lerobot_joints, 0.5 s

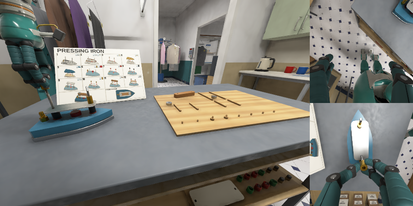R joints 125 -11 127 55 76 91 14, 590 -104 153, -7 3 -100, -87 49 8, 3, tips 0 -9 145, 12 15 147, -12 6 146. L joints 102 64 -44 119 -62 112 -4, 338 155 308, 0 0 -100, 0 -100 0, 126, tips 0 75 145, 12 -74 147, -12 -74 147. Torso joints 466. Base. Head -52 23. Camera 165 -73 211, 57 -72 -39, -78 -62 0
{"right_j1.pos": 124.9, "right_j2.pos": -11.4, "right_j3.pos": 127.3, "right_j4.pos": 54.9, "right_j5.pos": 75.8, "right_j6.pos": 90.5, "right_j7.pos": 13.9, "right_grip.pos": 2, "right_thumb_x.pos": 0.0, "right_thumb_y.pos": -9.1, "right_thumb_z.pos": 145.2, "right_index_x.pos": 11.5, "right_index_y.pos": 15.1, "right_index_z.pos": 146.8, "right_middle_x.pos": -11.5, "right_middle_y.pos": 6.3, "right_middle_z.pos": 146.4, "left_j1.pos": 101.6, "left_j2.pos": 63.6, "left_j3.pos": -44.3, "left_j4.pos": 119.2, "left_j5.pos": -62.3, "left_j6.pos": 111.6, "left_j7.pos": -3.6, "left_grip.pos": 100, "left_thumb_x.pos": 0.0, "left_thumb_y.pos": 75.1, "left_thumb_z.pos": 145.4, "left_index_x.pos": 11.5, "left_index_y.pos": -74.0, "left_index_z.pos": 146.6, "left_middle_x.pos": -11.5, "left_middle_y.pos": -74.0, "left_middle_z.pos": 146.6, "t1.pos": 466.2, "forward.pos": 0.0, "left.pos": 0.0, "turn_left.pos": 0.0, "pan.pos": -51.6, "tilt.pos": 23.0}

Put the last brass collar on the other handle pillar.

{"right_j1.pos": 124.3, "right_j2.pos": -11.7, "right_j3.pos": 127.3, "right_j4.pos": 55.0, "right_j5.pos": 76.0, "right_j6.pos": 89.9, "right_j7.pos": 13.8, "right_grip.pos": 0, "right_thumb_x.pos": 0.0, "right_thumb_y.pos": -1.8, "right_thumb_z.pos": 142.1, "right_index_x.pos": 11.5, "right_index_y.pos": 4.0, "right_index_z.pos": 142.7, "right_middle_x.pos": -11.5, "right_middle_y.pos": 4.8, "right_middle_z.pos": 145.9, "left_j1.pos": 101.6, "left_j2.pos": 63.6, "left_j3.pos": -44.3, "left_j4.pos": 119.3, "left_j5.pos": -62.3, "left_j6.pos": 111.6, "left_j7.pos": -3.6, "left_grip.pos": 100, "left_thumb_x.pos": 0.0, "left_thumb_y.pos": 75.1, "left_thumb_z.pos": 145.4, "left_index_x.pos": 11.5, "left_index_y.pos": -74.0, "left_index_z.pos": 146.6, "left_middle_x.pos": -11.5, "left_middle_y.pos": -74.0, "left_middle_z.pos": 146.6, "t1.pos": 466.2, "forward.pos": -0.1, "left.pos": -0.1, "turn_left.pos": 0.0, "pan.pos": -51.5, "tilt.pos": 22.9}
